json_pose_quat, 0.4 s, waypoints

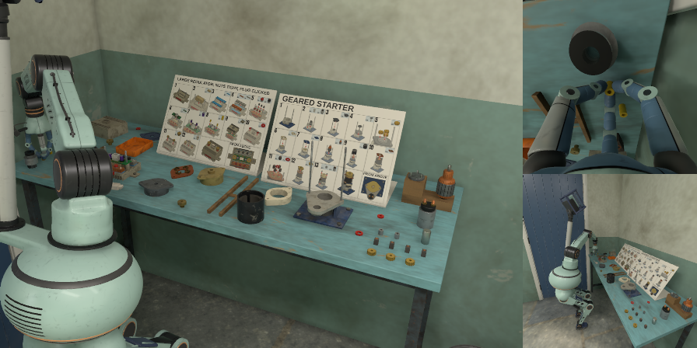R 323 553 22, 0 -1 -100, 55 83 -1, 9, tips 0 -13 146, 11 6 146, -10 6 146. Base. Camera -875 -868 783, 81 38 -44, 43 -90 1
{"arm": {"position": [0.323, 0.553, 0.022], "rotation": [0.000, 0.288, 0.957, -0.003], "gripper": 0.009, "thumb": [0.000, -0.013, 0.146], "index": [0.011, 0.006, 0.146], "middle": [-0.010, 0.006, 0.146]}, "base": [0.000, 0.000, 0.000]}

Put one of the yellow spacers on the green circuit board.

{"arm": {"position": [0.324, 0.545, 0.041], "gripper": 0.000, "thumb": [0.000, -0.006, 0.143], "index": [0.002, 0.001, 0.142], "middle": [-0.001, 0.000, 0.141]}}
